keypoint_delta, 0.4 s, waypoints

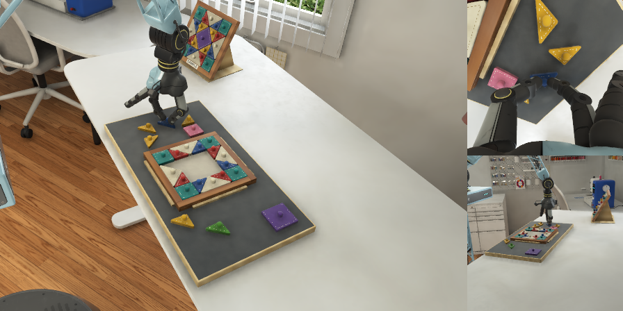R -149 766 1063, -5 100 3, -91 -6 42, 8, tips 0 -18 176, 30 123 158, 0 14 179, -30 123 159. Base. Camera 822, 5 65 76, 100 -8 0

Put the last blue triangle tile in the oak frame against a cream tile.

R502471486493499504507500498t500504499i500491507m500496498r500491508 B500500500
